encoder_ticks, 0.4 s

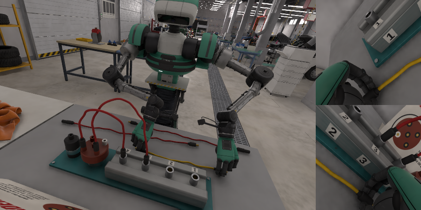R joints 54 13 -75 87 12 -83 66, 513 23 16, 2 -16 -99, 100 2 2, 14, tips 16 34 123, 23 63 125, 6 62 125, -10 40 66, -21 39 59. L joints 49 73 -71 106 32 -49 53, 495 362 17, 0 16 -99, -100 -4 -1, 16, tips 15 -31 125, 24 -62 126, 6 -62 126, -10 -40 66, -22 -39 59. Torso joints 284. Base. Camera 988 176 523, -86 -19 -48, -28 95 11
2667,2197,1194,3034,2190,1101,2793,14,16,34,123,23,63,125,6,62,125,-10,40,66,-21,39,59,2611,2873,1242,3251,2417,1487,2656,16,15,-31,125,24,-62,126,6,-62,126,-10,-40,66,-22,-39,59,284,0,0,2048

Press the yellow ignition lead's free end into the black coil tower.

2664,2195,1192,3027,2195,1101,2790,0,21,74,101,20,40,115,5,39,113,-10,40,61,-20,40,55,2611,2870,1241,3247,2420,1486,2652,0,20,-71,103,20,-41,117,5,-41,115,-10,-40,62,-21,-39,56,284,0,0,2048
